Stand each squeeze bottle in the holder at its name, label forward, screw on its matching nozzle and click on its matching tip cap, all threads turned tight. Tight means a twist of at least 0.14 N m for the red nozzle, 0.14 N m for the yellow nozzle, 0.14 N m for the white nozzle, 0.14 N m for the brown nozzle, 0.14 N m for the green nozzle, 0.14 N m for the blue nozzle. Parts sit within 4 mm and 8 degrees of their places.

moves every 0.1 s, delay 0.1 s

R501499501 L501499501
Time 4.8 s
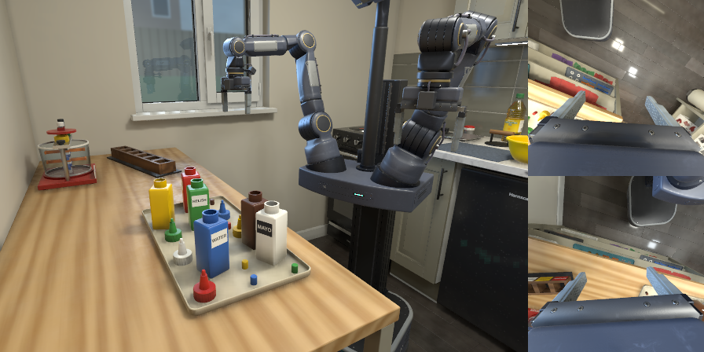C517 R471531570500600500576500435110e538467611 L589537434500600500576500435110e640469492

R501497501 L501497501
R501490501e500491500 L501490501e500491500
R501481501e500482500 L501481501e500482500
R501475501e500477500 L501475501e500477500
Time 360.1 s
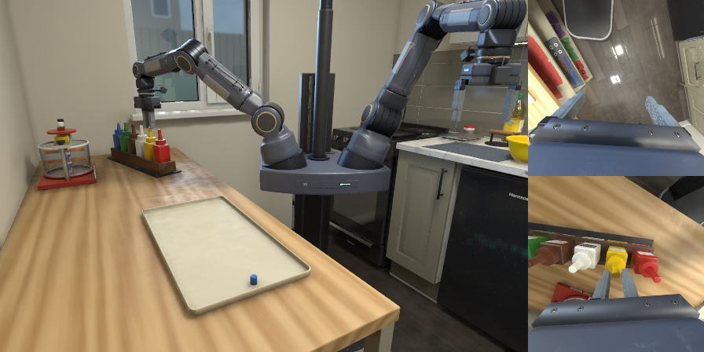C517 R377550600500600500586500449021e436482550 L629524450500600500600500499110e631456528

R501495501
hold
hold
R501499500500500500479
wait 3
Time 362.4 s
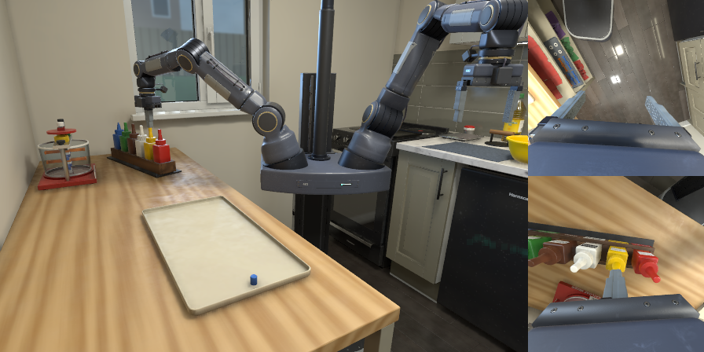C517 R377550600498600501586502449000e437481551 L630525450500600500600500499110e631456528

hold
hold
hold
hold
R502497500500500499500
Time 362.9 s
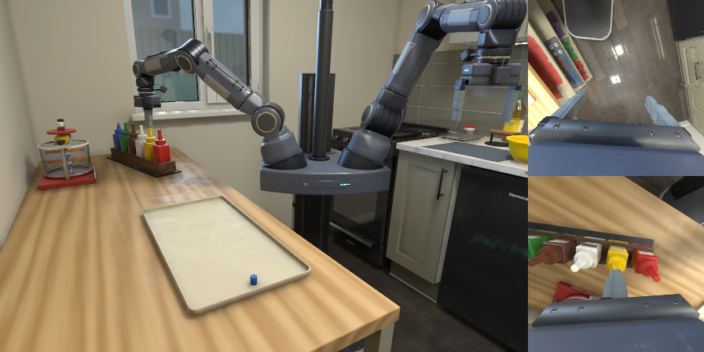C517 R376550600499600500586501449000e437481551 L629524450500600500600500499110e631456528

R502493500
hold
R501496501
hold
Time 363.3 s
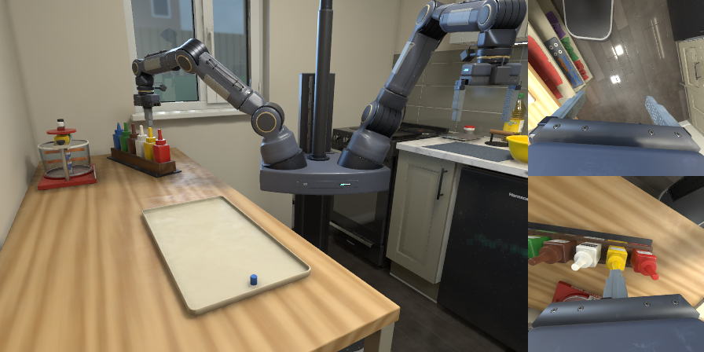C517 R377548600500600500586500449000e437481551 L629524450500600500600500499110e631456528

hold
R501494496499500500530
R502489489499499500500
R503490472500497500500
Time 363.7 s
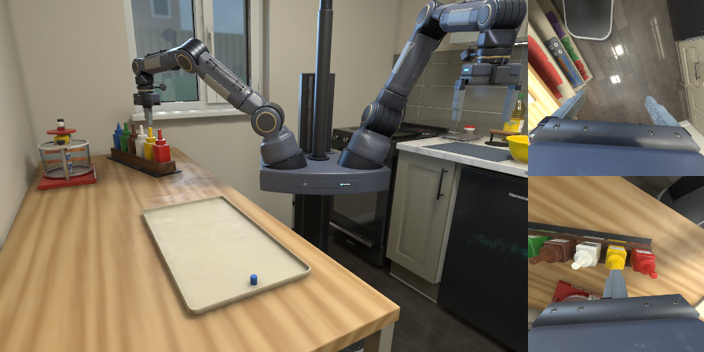C517 R377547599500600499586500449000e437481551 L629524450500600500600500499110e631456528

R504495456500496500500
R504501440500494500500
R504506433500494500500
R505509429500493500500
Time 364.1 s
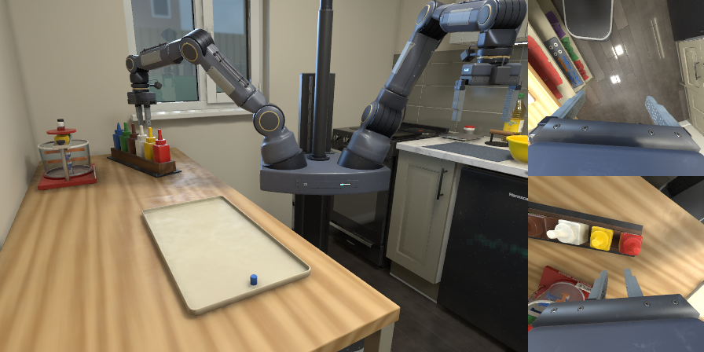C517 R377546580500600500589500455030e443474543 L629524450500600500600500499110e631456528

R505509431500493500500
R506509430500493500500 L501500501
R508510431499493500500
R511510432499493500500
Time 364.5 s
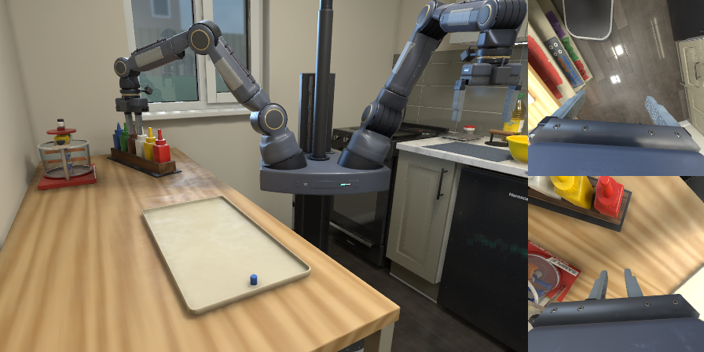C517 R379550550500600500593500464030e451468535 L629524450500600500600500499110e631456528

R514509431499492500500
R517509433500492500500
R520510433500492500500
R523511434500493500500
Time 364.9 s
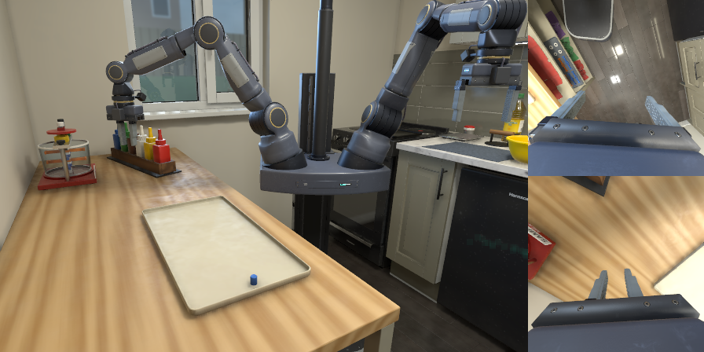C517 R383554526500600500596500473030e455465530 L629524450500600500600500499110e631456528

R524510436499493500500
R526510436499492500500
R527510435500492500500e505504477
R530510436500492500500e505505474
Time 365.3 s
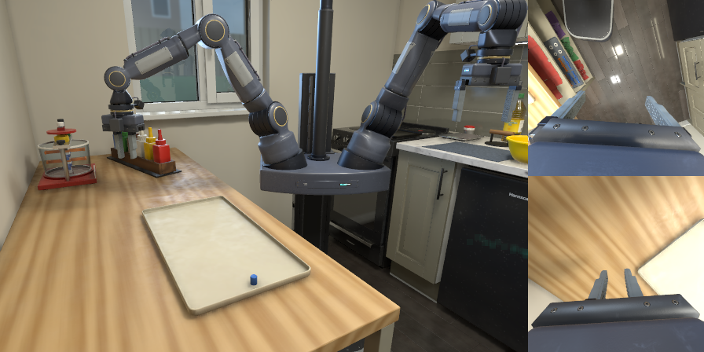C517 R392558498500600500599500483030e458465524 L629524450500600500600500499110e631456528

R532510439499492500500
R537510440499492500500
R539510443500493500500
R542510445500493500500
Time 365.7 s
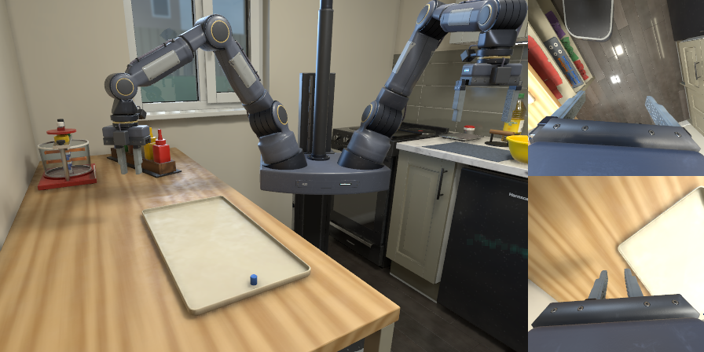C517 R407564469500600500600500496030e460467513 L629524450500600500600500499110e631456528

R544510447499492500500
R545510447499492500500
R546510448500492500500
R549510448500492500500
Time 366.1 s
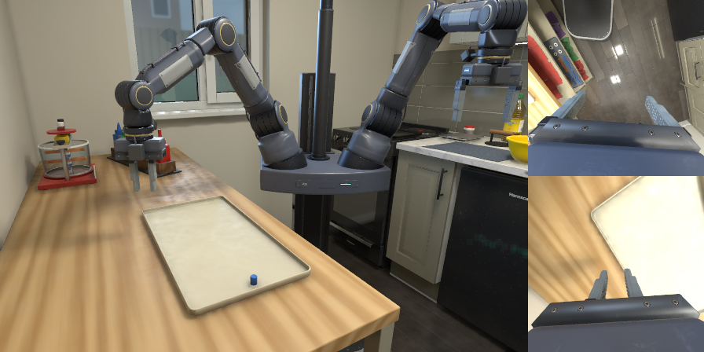C517 R424568446500600500600500507030e464471503 L629524450500600500600500499110e631456528

R550510451499493500500
R551509454499493500500
R554509456500493500500
R556509458500493500500
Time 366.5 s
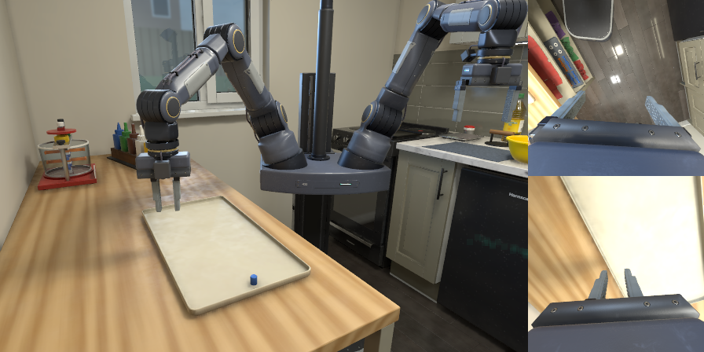C517 R442572427500600500599500516030e471476491 L629524450500600500600500499110e631456528

R558510460500493500500
R559509462499493499500
R560509463499493499500
R557509464499493500500
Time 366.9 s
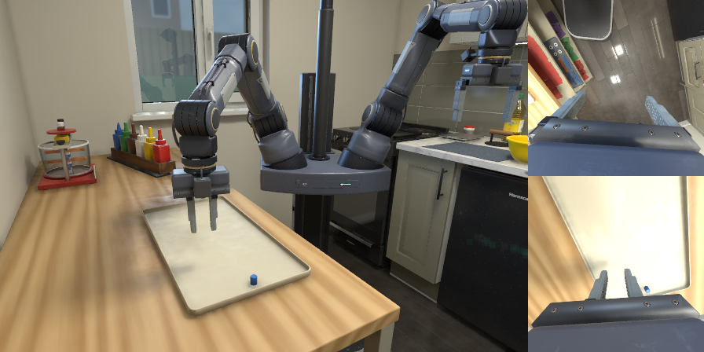C517 R467577408500600500596500527030e480484479 L629524450500600500600500499110e631456528

R553509466500493500500
R542509473500495500500
R533510480499496500500
R520510488
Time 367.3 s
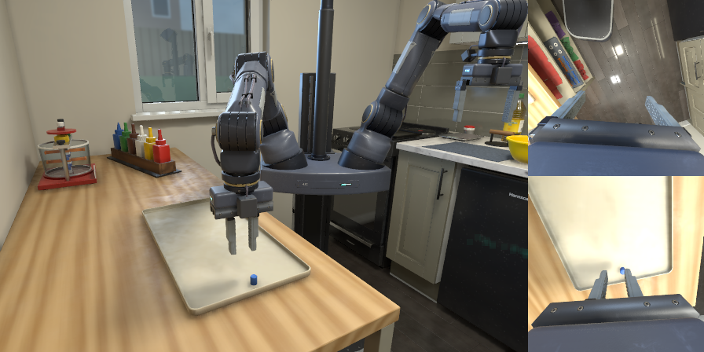C517 R487581394500600500594500535030e491496469 L629524450500600500600500499110e631456528

R511508494
R503504498500499499500
hold
R499500501500500500500
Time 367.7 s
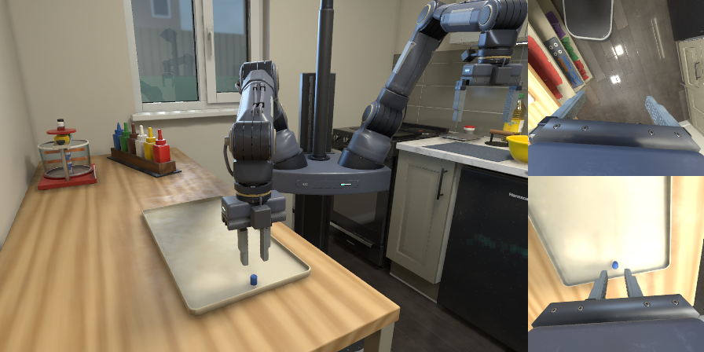C517 R492584391500600500593500537030e494501467 L629524450500600500600500499110e631456528

hold
hold
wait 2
R499498501
R498498502
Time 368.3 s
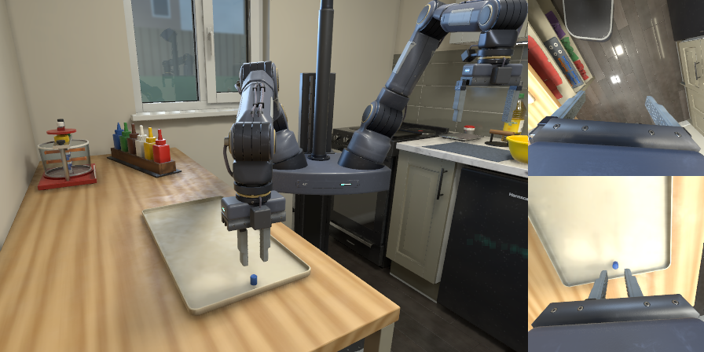C517 R492584391500600500593500537030e494501466 L629524450500600500600500499110e631456528

hold
hold
hold
R500506501
R500513501
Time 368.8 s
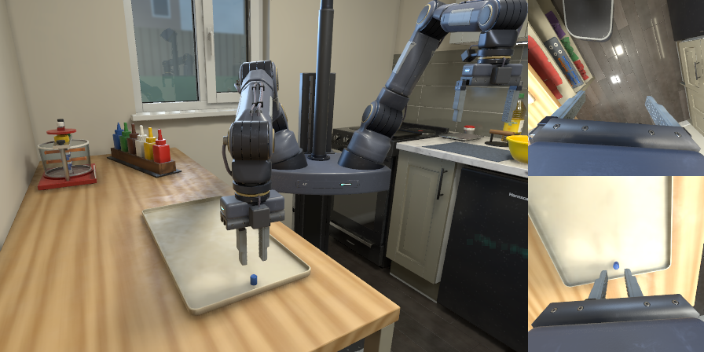C517 R491584392500600500593500537030e494501467 L629524450500600500600500499110e631456528

R500522501
R500526501
R500523502
R500514501
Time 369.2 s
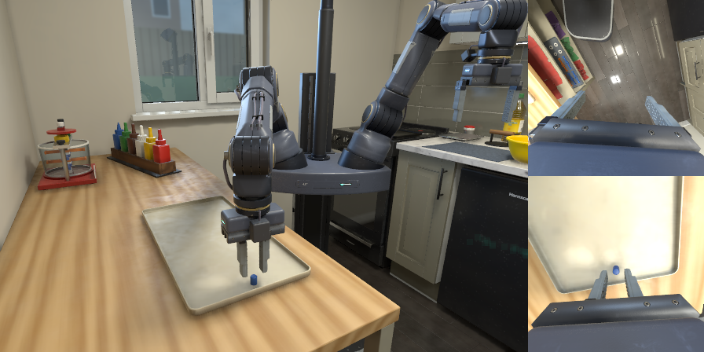C517 R491592392500600500593500537030e494505465 L629524450500600500600500499110e631456528

R500506501
hold
hold
hold
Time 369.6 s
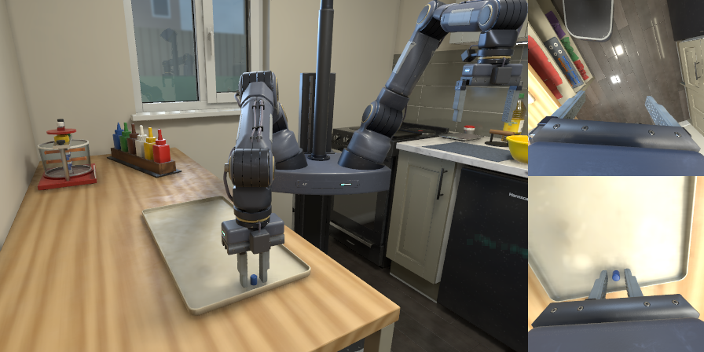C517 R491596392500600500593500537030e494507464 L629524450500600500600500499110e631456528

R500499501500500500470
hold
hold
hold
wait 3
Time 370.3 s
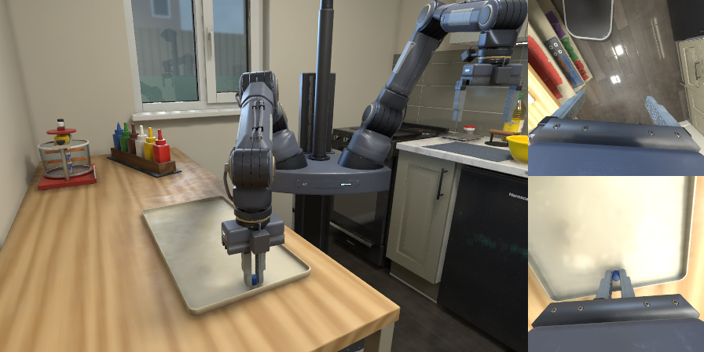C517 R491596392500600500593500537013e494507464 L629524450500600500600500499110e631456528

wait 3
R498492502
R495485505
R483477513499501500500
R470475522500502500500e487469515
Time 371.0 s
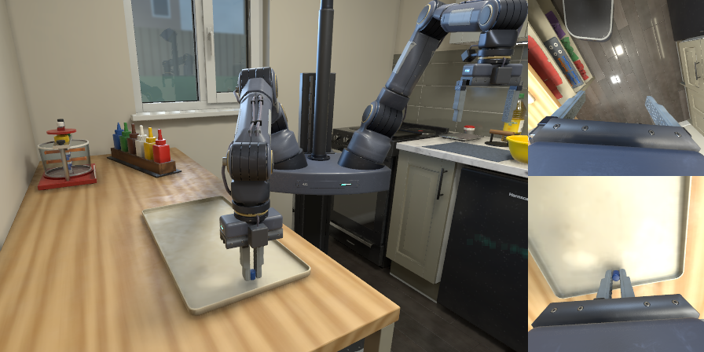C517 R490592393500600500593500537013e493505465 L629524450500600500600500499110e631456528

R455476530500504500500
R448482536500504500500
R443485540500504500500
R442486541500504500500
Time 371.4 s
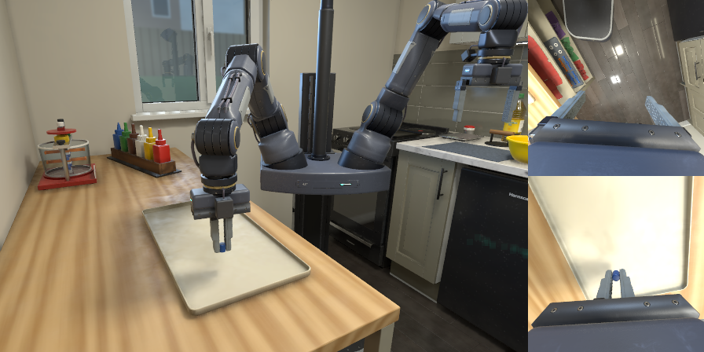C517 R472583405500600499595500532013e486490473 L629524450500600500600500499110e631456528

R444486541501504500500
R444486542501505500500
R446486543500505500500
R446486546500505500500
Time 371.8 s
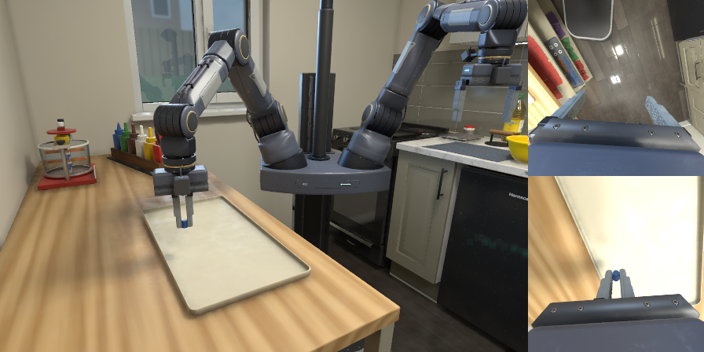C517 R449578422500600500597500526013e474481485 L629524450500600500600500499110e631456528

R449485548500504500500
R452485548500504500500
R452485550501504501500
R453486551501505501500
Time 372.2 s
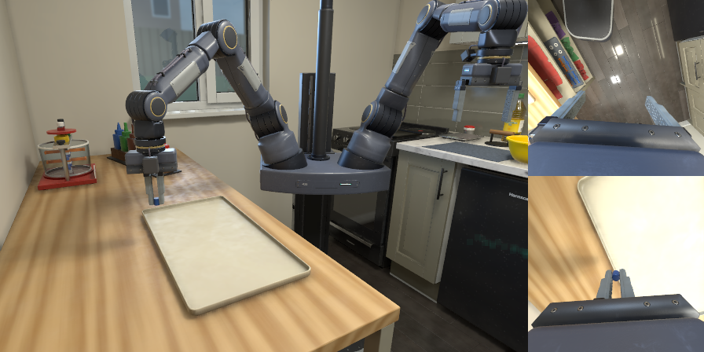C517 R429572442501600499598500520013e465473498 L629524450500600500600500499110e631456528

R454486553500505500500
R456485553500505500500
R458485555500504500500
R460485555500504500500
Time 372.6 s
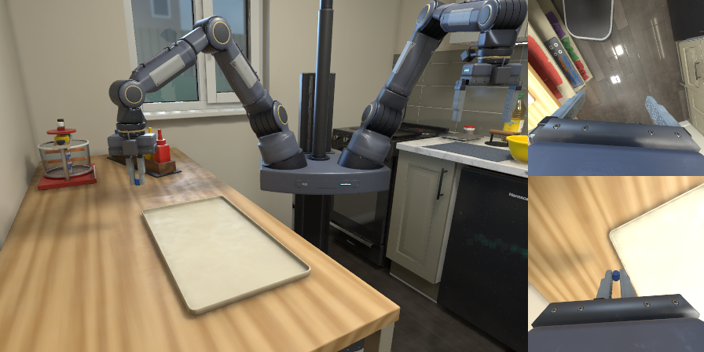C517 R410567464500600499599500513013e460469510 L629524450500600500600500499110e631456528

R462485558500504500500
R463485560501505500500
R466486559500505500500
R467486560500505500500
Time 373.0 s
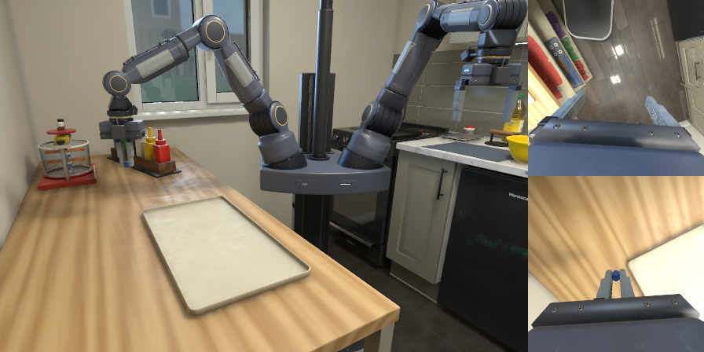C517 R395561488500600500600500507013e457467520 L629524450500600500600500499110e631456528

R468485562500504501500
R469485563501504501500
R471485564500505500500
R474486564500505500500
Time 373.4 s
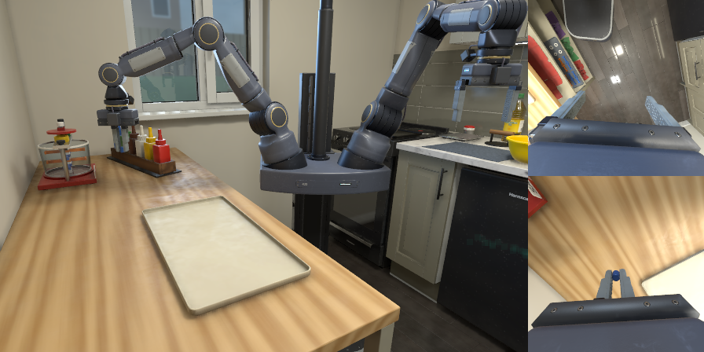C517 R382555513500600500600500501013e454467527 L629524450500600500600500499110e631456528

R477486564500504500500
R479486566500504500500
R480487566500504500500
R481487567501504501500
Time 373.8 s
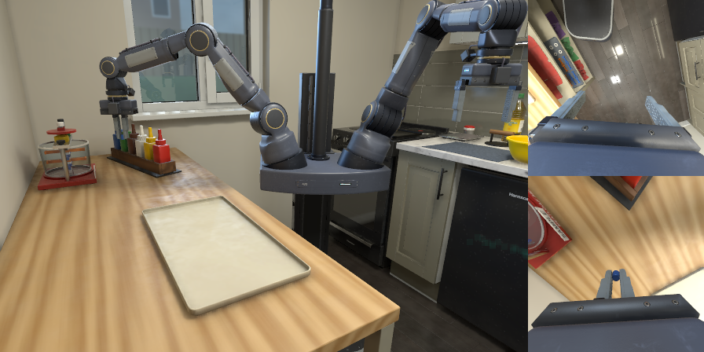C517 R373550540501600499600499495013e449470532 L629524450500600500600500499110e631456528

R482487565501504501500
R484488558500504500500
R486492550500504500500
R490497538
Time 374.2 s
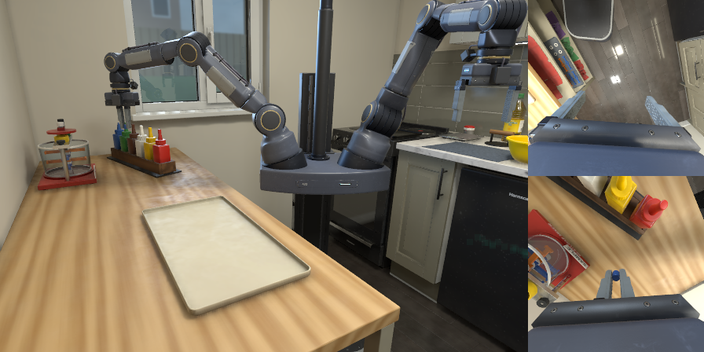C517 R366545565500600499599499489013e441476540 L629524450500600500600500499110e631456528

R494501526
R497504515500501500500
R499503506
hold
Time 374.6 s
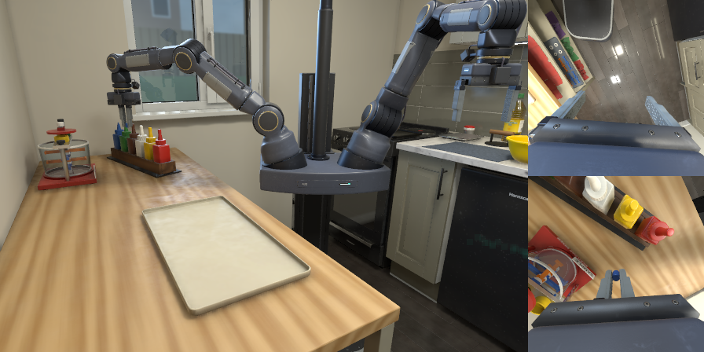C517 R364546574500600500599500487013e436482545 L629524450500600500600500499110e631456528

hold
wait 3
R503499500e500500496
hold
hold
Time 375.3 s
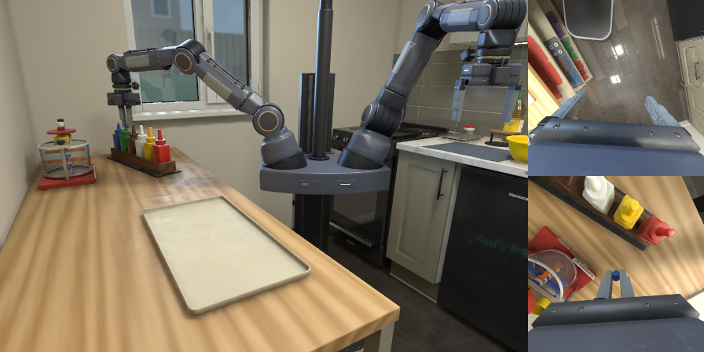C517 R364546574500600500599500487013e436482545 L629524450500600500600500499110e631456528

hold
hold
B498499500
B492495500
B482490500
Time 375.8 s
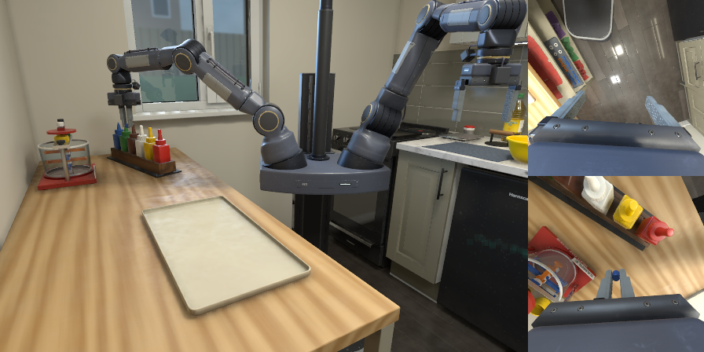C517 R364546574500600500599500487013e436482544 L629524450500600500600500499110e631456528

B472484500
B463479500
B456475500
B449472499
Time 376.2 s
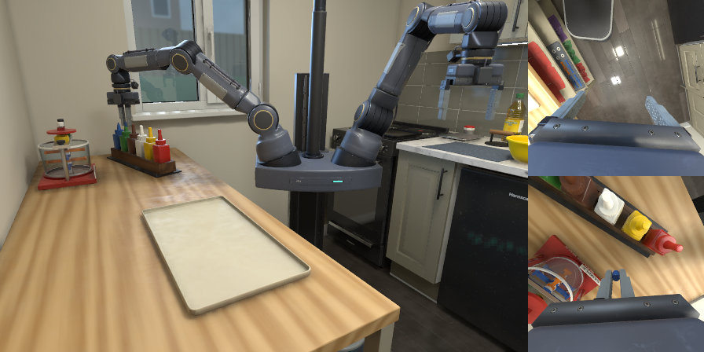C517 R358546585500600500599500487013e430482555 L623524461500600500600500499110e626456538

B445469499
B441467499
B438465500
B437465500
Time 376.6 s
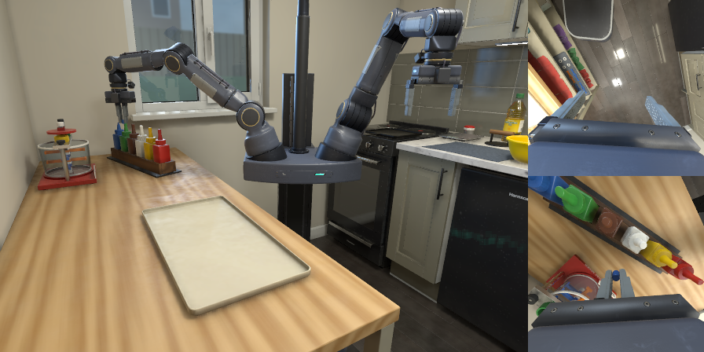C517 R346546607500600500599500487013e418482577 L611524483500600500600500499110e613456560

B439465500
B442467499
B446469499
B452474500
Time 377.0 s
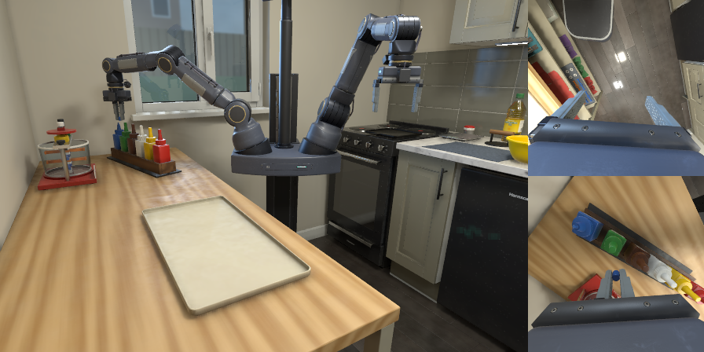C517 R332546633500600500599500486013e404482603 L597524508500600500600500499110e599456585

B460478500
B467482500
B477486500
B486492500
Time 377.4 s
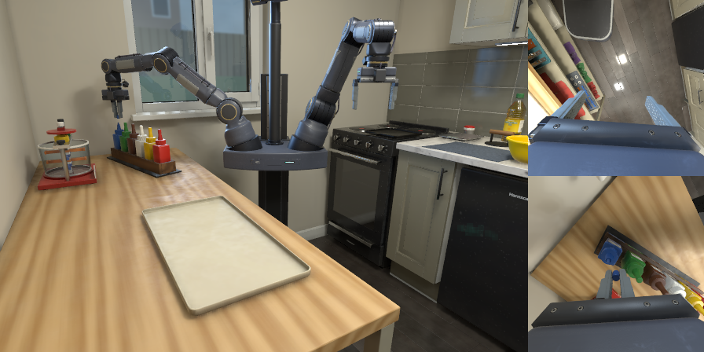C517 R323546651500600499599500486013e394482620 L587524526500600500600500499110e590456603

hold
hold
hold
hold
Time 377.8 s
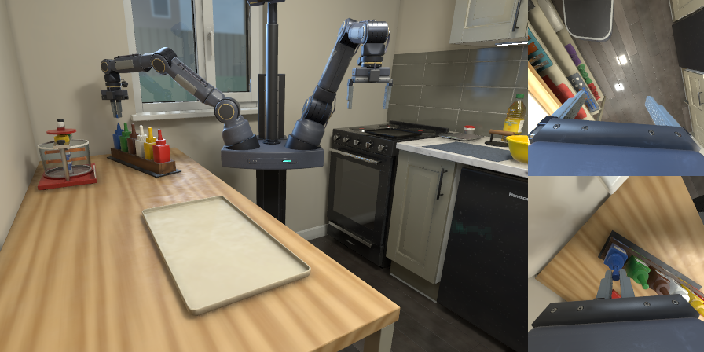C517 R321546654500600500599500486013e392482624 L585524529500600500600500499110e588456606

hold
hold
hold
R501503501
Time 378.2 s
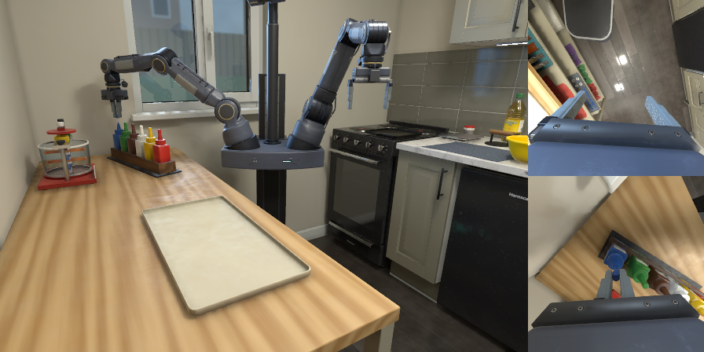C517 R321546654500600500599500486013e392482624 L585524529500600500600500499110e588456606

R500507501
R500511500
R501511500
R501509501
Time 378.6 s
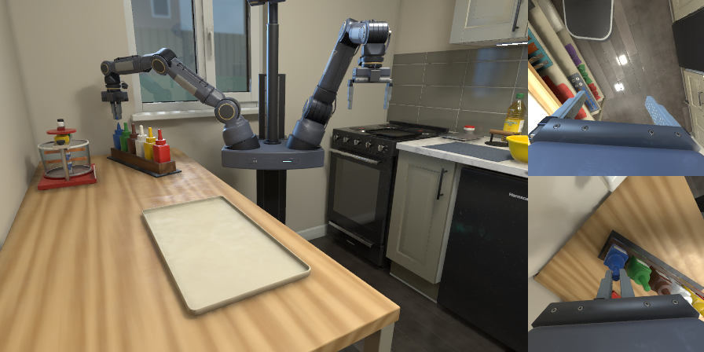C517 R320549654500600500599500486013e392483623 L585524529500600500600500499110e588456606

R501506501
R501504501
hold
hold
